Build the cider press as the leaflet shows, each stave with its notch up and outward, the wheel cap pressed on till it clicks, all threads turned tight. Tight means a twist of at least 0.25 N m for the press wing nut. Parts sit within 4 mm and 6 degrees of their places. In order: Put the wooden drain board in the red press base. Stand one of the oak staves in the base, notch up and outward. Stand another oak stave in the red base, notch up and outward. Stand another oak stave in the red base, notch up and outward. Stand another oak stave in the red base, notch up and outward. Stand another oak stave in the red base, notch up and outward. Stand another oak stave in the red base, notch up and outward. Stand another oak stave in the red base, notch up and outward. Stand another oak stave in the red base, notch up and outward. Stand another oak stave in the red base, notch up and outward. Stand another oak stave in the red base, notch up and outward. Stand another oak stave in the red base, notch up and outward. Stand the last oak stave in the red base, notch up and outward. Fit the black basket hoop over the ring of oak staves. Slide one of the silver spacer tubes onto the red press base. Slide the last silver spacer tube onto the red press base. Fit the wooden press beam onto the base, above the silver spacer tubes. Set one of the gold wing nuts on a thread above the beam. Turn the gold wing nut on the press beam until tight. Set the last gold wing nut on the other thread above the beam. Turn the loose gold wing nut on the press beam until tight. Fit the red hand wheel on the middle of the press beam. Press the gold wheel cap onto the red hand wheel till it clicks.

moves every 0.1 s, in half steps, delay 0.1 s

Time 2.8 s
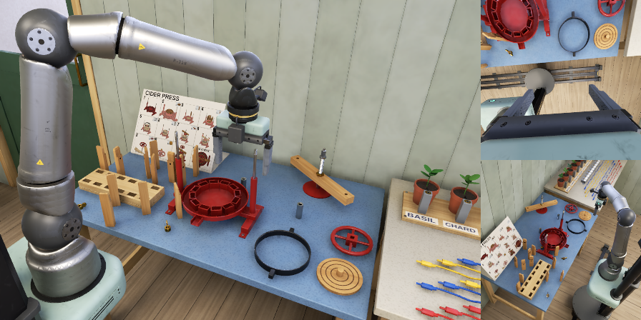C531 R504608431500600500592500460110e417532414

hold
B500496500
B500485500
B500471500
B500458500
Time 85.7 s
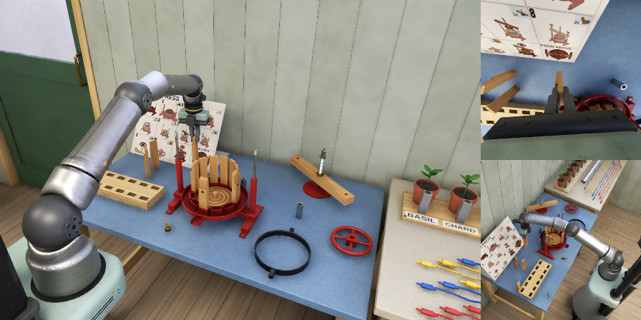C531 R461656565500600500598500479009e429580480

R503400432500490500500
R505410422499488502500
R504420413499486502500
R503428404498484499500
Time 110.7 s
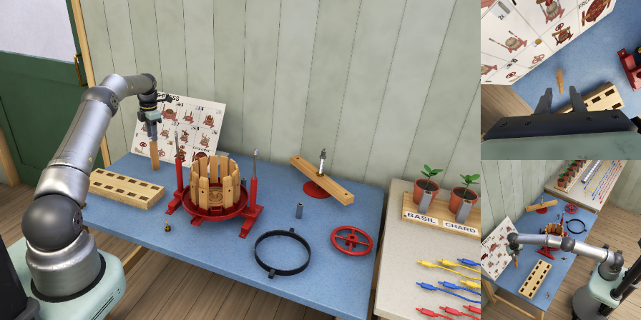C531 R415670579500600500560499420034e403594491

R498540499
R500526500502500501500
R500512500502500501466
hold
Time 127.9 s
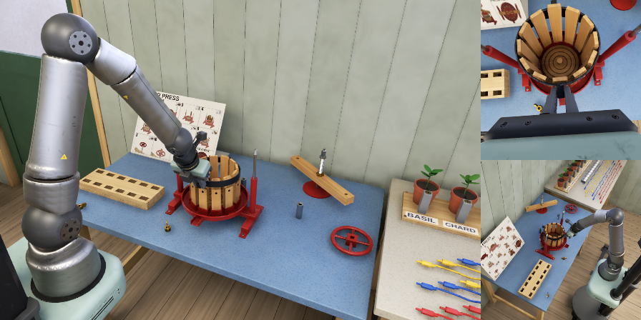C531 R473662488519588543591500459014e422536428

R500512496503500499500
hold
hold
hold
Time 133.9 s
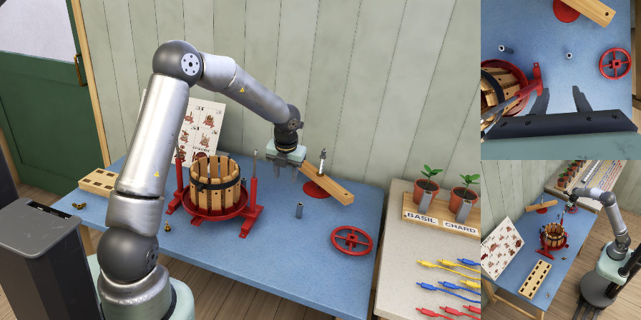C531 R544655489507599515590500456046e476556439

R561584551482496508500
R549586544487496505500
R540588534490496504500
R525576519
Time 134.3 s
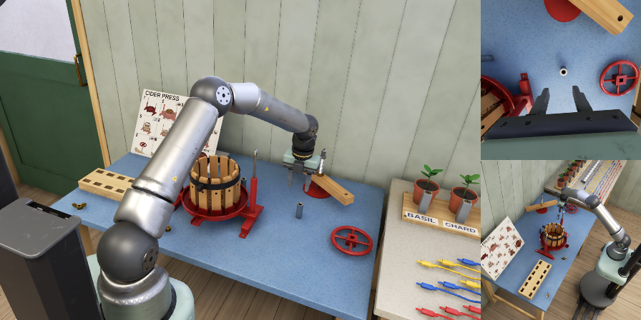C531 R556674500501600502591500459046e490580453

R509560510497500501500e514548519
R503534503500500500500e504526512
R501518503
hold
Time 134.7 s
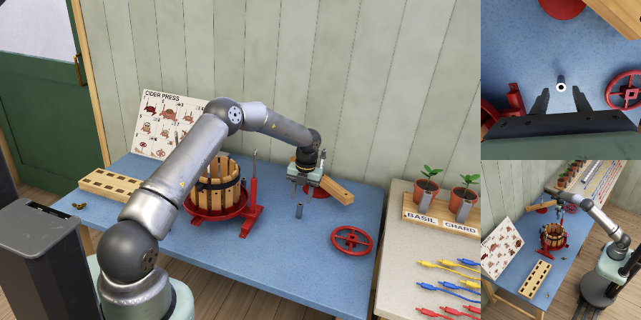C531 R559685502500600500592500460046e492587456

hold
R500500500
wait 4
R497500501
hold
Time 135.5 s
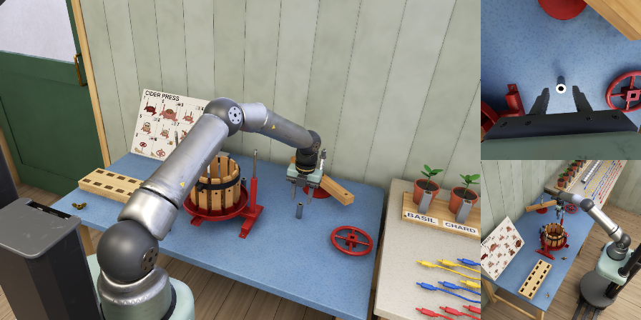C531 R558686502500600500591500460046e492587456

hold
hold
R500520500
R501540498
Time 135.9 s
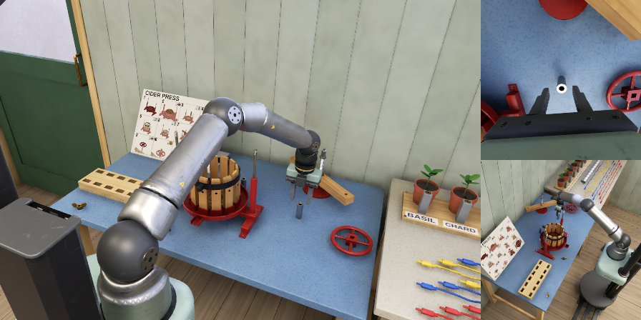C531 R558687502500600500591500460046e492588456

R501542498
R500530500500500500460
R500514500500500500460
R498504499500500500466
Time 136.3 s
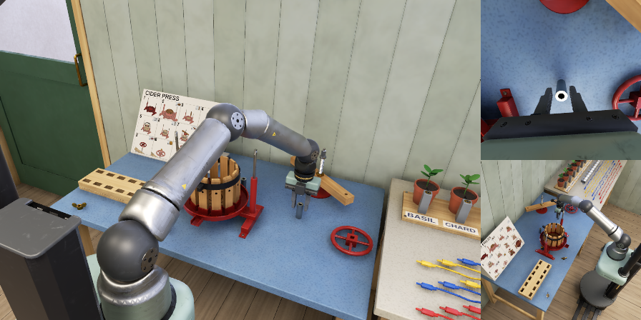C531 R558694502500600500591500460021e494591457

R498502499
R500498500
R500476500
R498448499
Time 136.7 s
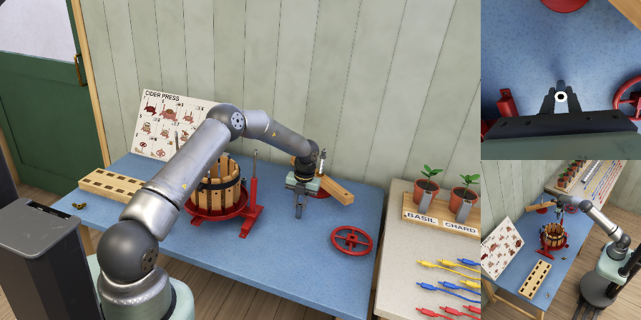C531 R558692502500600500591500460021e493590457

R490414498
R479392498
R465382496
R455384494e447426476
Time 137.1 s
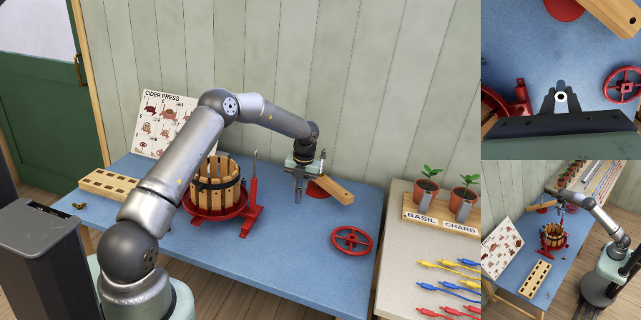C531 R554670501500600500592500460021e487575452

R449386492e444430474
R445388492
R441390491
R437392491
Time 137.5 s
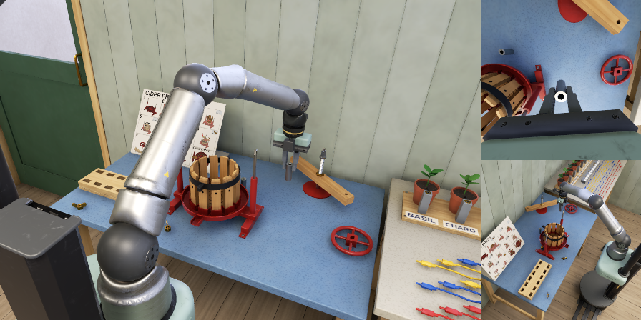C531 R540643499500600500591500460021e474560445

R430396490
R428398490
R430406490
R432418491
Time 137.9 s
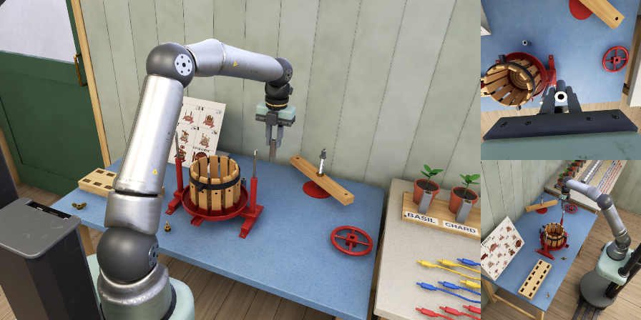C531 R526623497500600500591500460021e464548434

R440442492
R455466494
R474500496
R490524498e490502504
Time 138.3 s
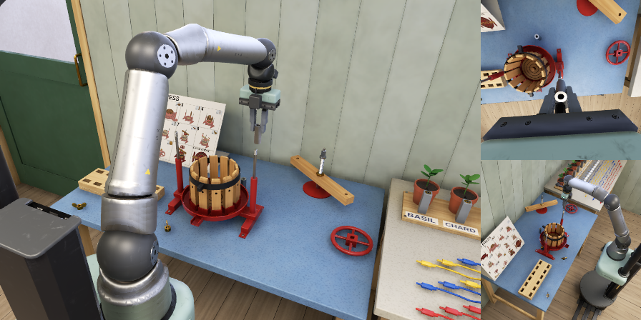C531 R516616495500600500591500460021e458543427

R497522501
R499510502
R500502500
hold
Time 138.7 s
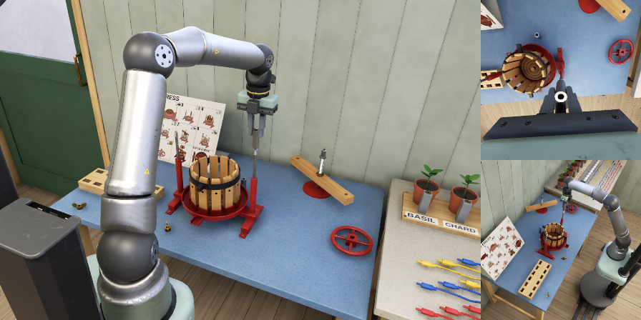C531 R516619495500600500591500460021e457544428

R500500500
hold
R500500500
R500504500500498500500
R500508500
R502510501
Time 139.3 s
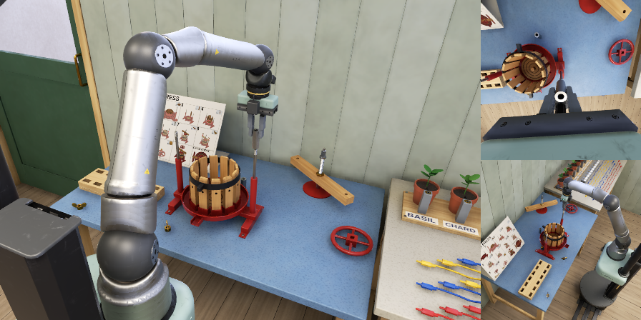C531 R516620495500600500592500460021e457544429

R500512500
R500516500
R500518500
R500524500
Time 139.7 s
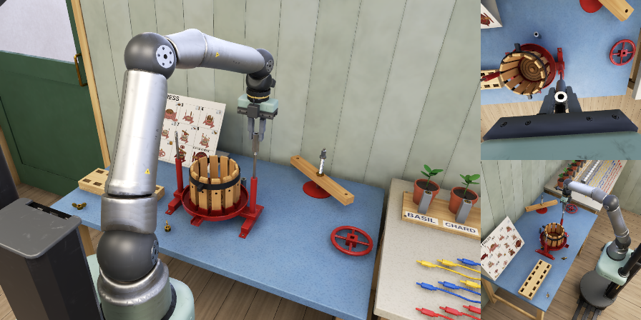C531 R516624495500600500592500460021e458544430

R500532500
R500542500
R500550500
R500554500
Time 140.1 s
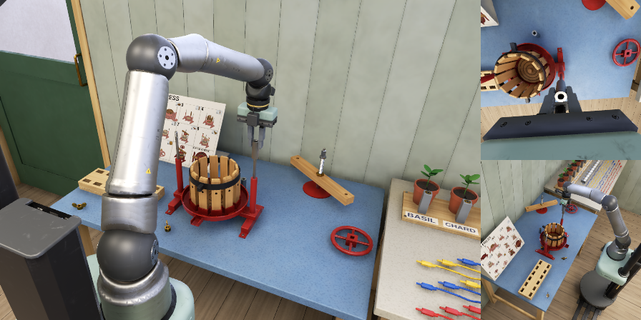C531 R516631495500600500592500460021e458546432

R500552500
R500552500
R500550500
R500538500
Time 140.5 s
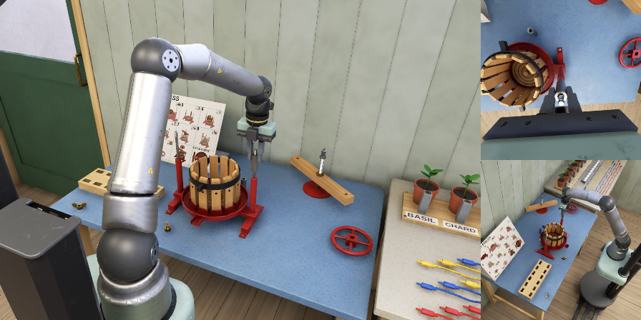C531 R516645495500600500592500460021e459549436

R500524500
R500510500
hold
hold
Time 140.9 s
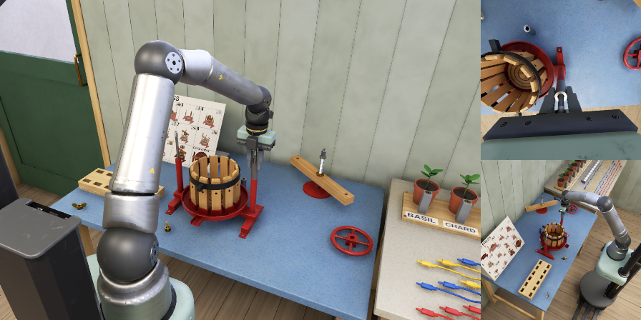C531 R516648495500600500592500460021e460549437

R500502500500500500515
hold
hold
hold
R500486500
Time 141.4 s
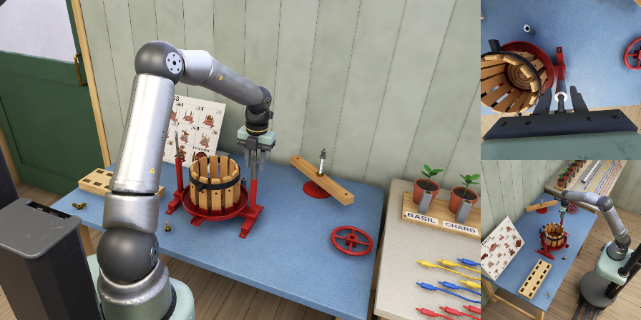C531 R516648495500600500592500460036e460550437

R500462500
R499432502500496500510
R499404508500492500500e488482476
R496404520500474500500
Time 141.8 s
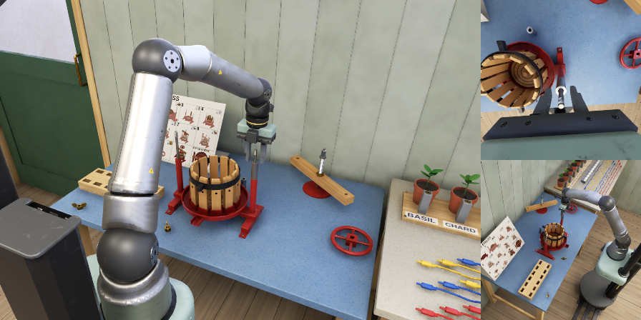C531 R516637496500600500593500462046e458546432

R493432538500450500500
R494470552500432500500
R493504558500426500500
R491528557498424499500
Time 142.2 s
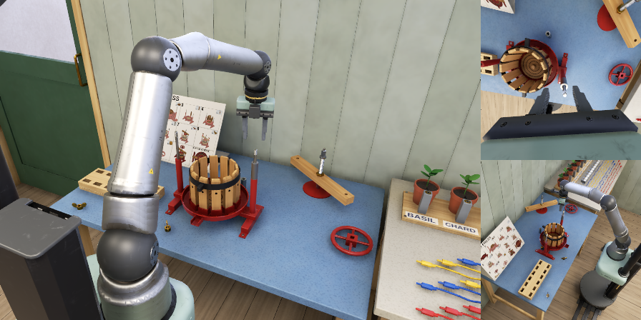C531 R515625505500600500600500502046e461549435

R491542559500422500500
R491552559502424501500
R493562558500424500500
R491570559500422500500e517548546
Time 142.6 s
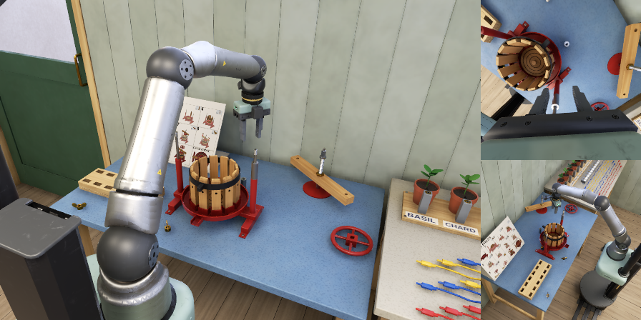C531 R512637519500600499577500564046e467557444

R491580559502424501500
R491588559503424499500
R493598558501424498500
R493606553500430500500
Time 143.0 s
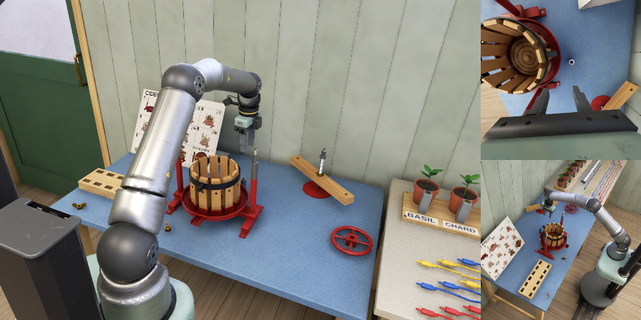C531 R510656532500600500528500596046e472571455

R493612547502438501500
R496606535502452501500
R495592522503470499500
R498570510501486498500
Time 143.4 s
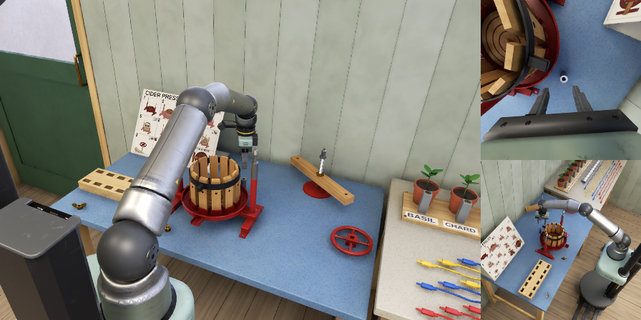C531 R509679540500600500491500600046e476587463

R501546503
R501526503
R500510500
hold
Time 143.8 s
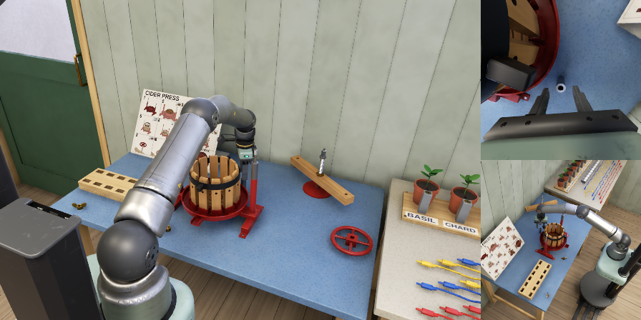C531 R509686541500600500489500599046e477591464

hold
R500520500
R502540501
R503542499
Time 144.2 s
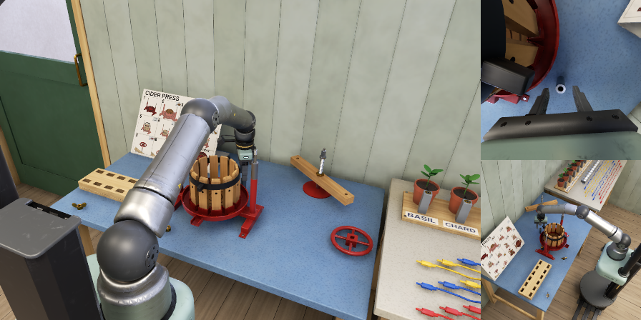C531 R509689541500600500489500599046e477593465

R501528498502500501460
R500514500502500501460e496508505
R500506500500500500469
hold
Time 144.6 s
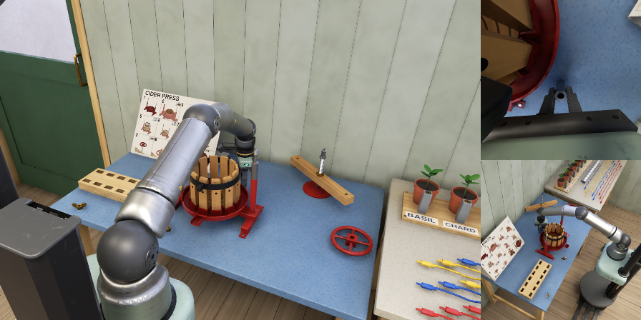C531 R509694541500600500489500599021e477595466

R500500500
R500480500
R500454500
R500420500
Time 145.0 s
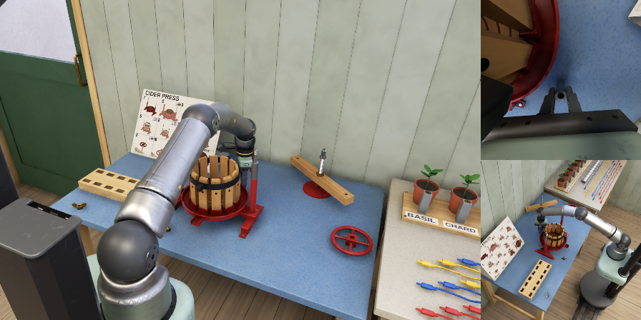C531 R509691541500600500489500599021e477592465

R498396499
R494386498
R488384497
R474388494
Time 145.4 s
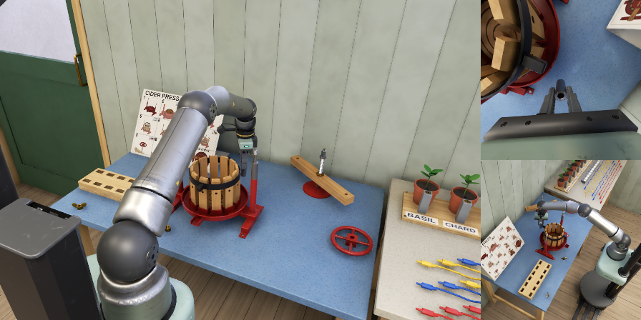C531 R508668540500600500489500599021e475580460

R461390490
R449396487
R442400484
R432406480e455446468
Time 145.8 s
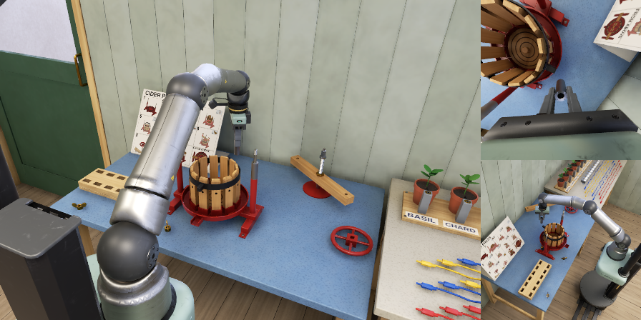C531 R499645538500600501489499599021e468567453

R426412480e453450467
R420416479
R416422478
R410430477
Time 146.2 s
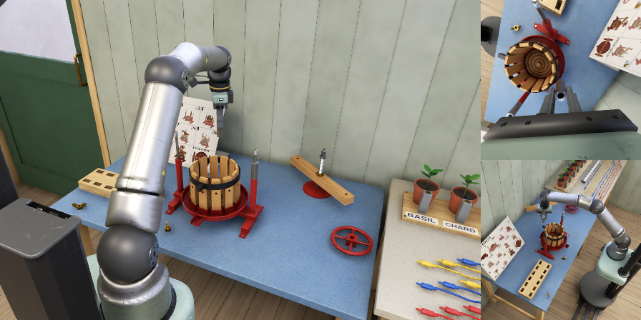C531 R482625533500600501489499599021e458556445

R406436476
R403446473
R404462475499498502500
R418490479
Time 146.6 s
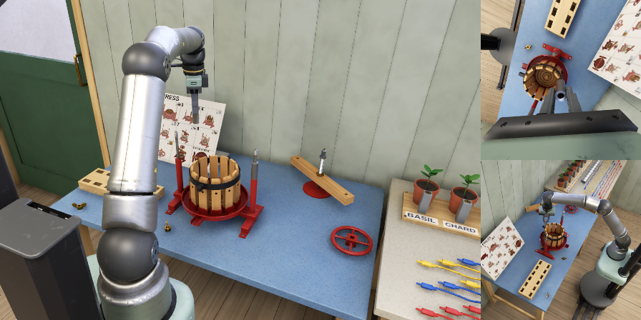C531 R458611526500600500489500599021e450548436

R440516483
R467534491
R487538499
R497526501500500500500
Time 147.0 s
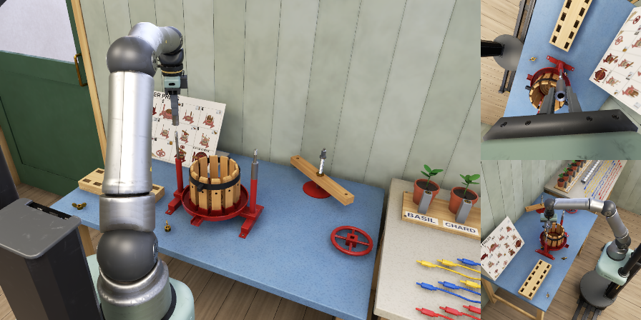C531 R450616524500600500489500599021e447547434

R500512500
hold
hold
hold
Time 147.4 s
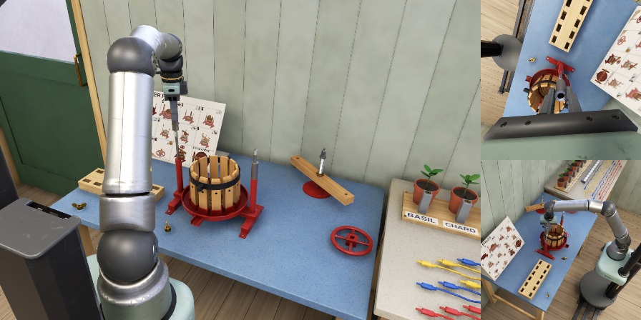C531 R450619524500600500489500599021e447547435

R500502500
R502508501
R500512500
R500514500
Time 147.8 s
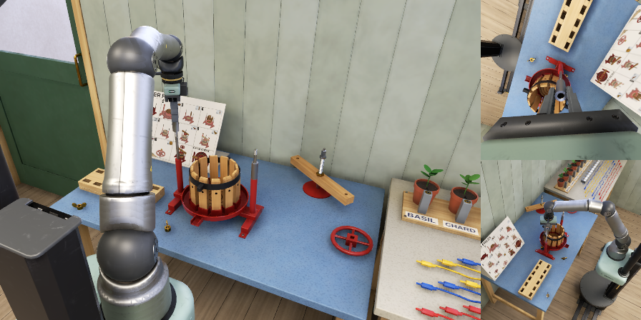C531 R450621524500600500489500599021e447547435

R500516500
R500518500
R500524500
R500532500
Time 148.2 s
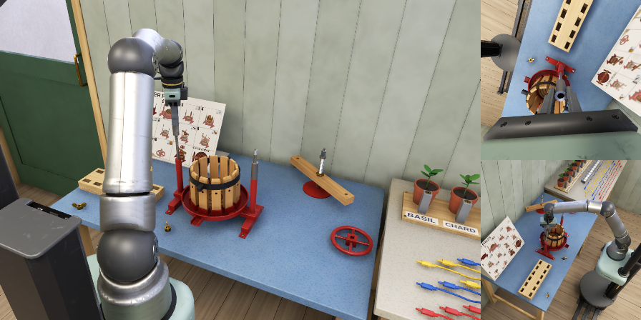C531 R450626524500600500489500599021e447548436

R500542500
R501550498e492506510
R501552498
R500552500
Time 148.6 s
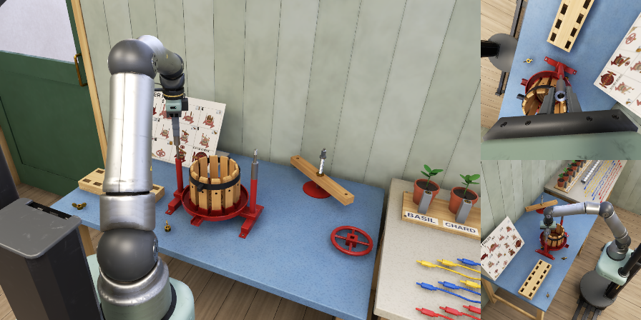C531 R450636524500600500489500599021e446550438

R500552500
R500550500
R500538500
R500524500
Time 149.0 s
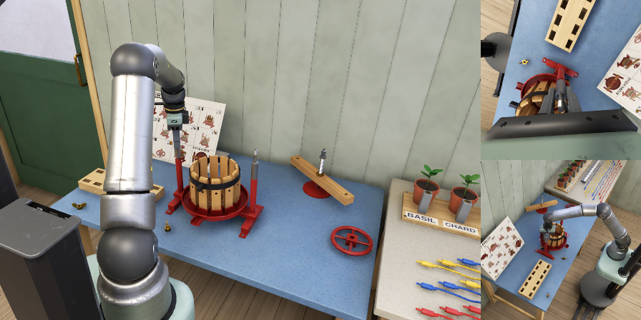C531 R450647524500600500489500599021e446552441

R500510500
hold
hold
R500504500500500500515
hold
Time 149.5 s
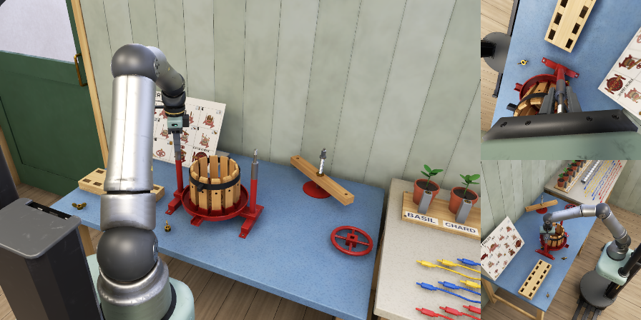C531 R450648524500600500489500599036e446552442

hold
hold
R500484500
R504462502
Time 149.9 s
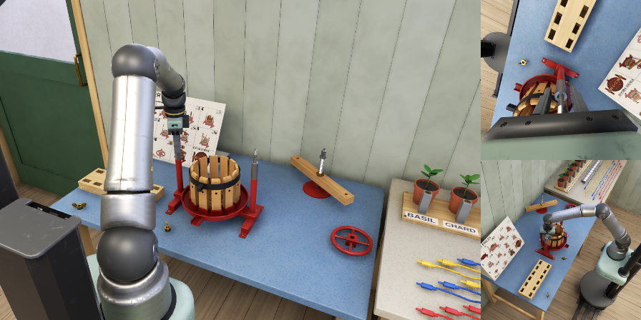C531 R450647524500600500489500599036e446552441

R526442504500498496500
R563432509500494489503
R597438512502492484500
R615452516503492482500
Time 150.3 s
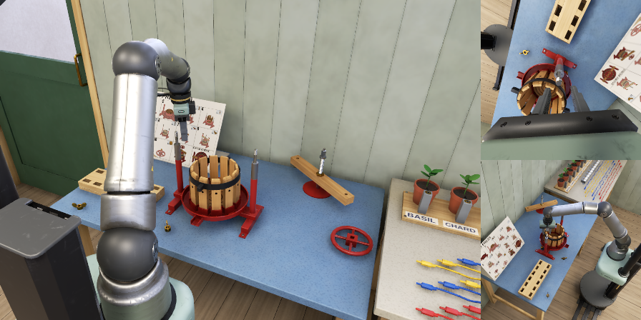C531 R466632527509600502484500599039e449550439

R620466518503490482500
R625476518504490480500
R629484517504490480500
R629490519504488480500e527518518
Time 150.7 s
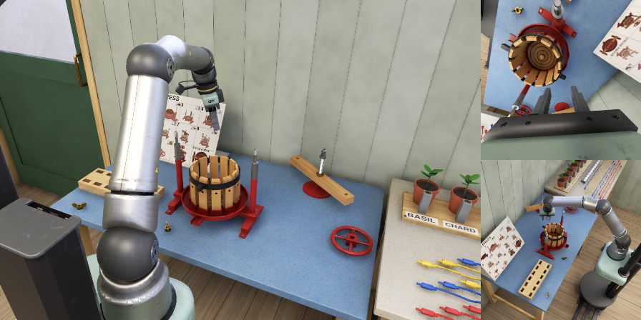C531 R490627530521598505477500597039e456553441

R629494519505488478500
R627496518507490479500
R629500519507490479500
R629504519507490479500
